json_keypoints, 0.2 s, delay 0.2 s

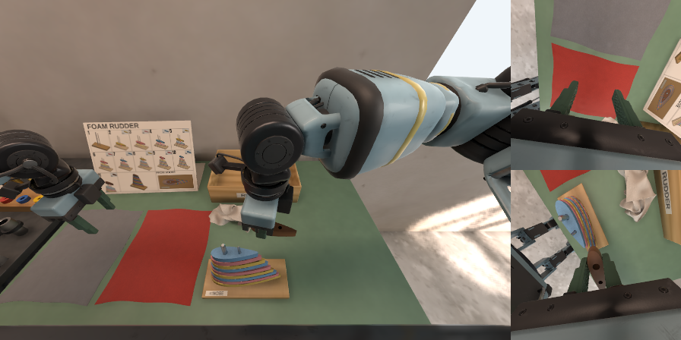R 334 -16 271, -1 -1 -100, 98 -22 -1, 23. L 399 402 196, 1 -1 -100, 100 0 1, 59. Base. Head 0 43. Camera 159 0 587, 73 0 -68, 0 -100 0
{"right": {"points": [334.9, -14.7, 390.5, 313.0, -10.9, 270.6, 355.1, -20.4, 270.4]}, "left": {"points": [398.1, 402.8, 315.9, 438.5, 402.0, 196.1, 359.0, 402.3, 195.7]}, "base": [0.0, 0.0, 0.000], "head": [-0.001, 0.752]}

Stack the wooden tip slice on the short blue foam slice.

{"right": {"points": [313.5, 62.3, 385.0, 291.5, 62.1, 265.2, 333.5, 61.2, 264.8]}, "left": {"points": [398.1, 403.1, 315.8, 438.6, 402.2, 196.0, 359.1, 402.5, 195.6]}, "base": [0.1, 0.0, 0.000], "head": [-0.001, 0.749]}
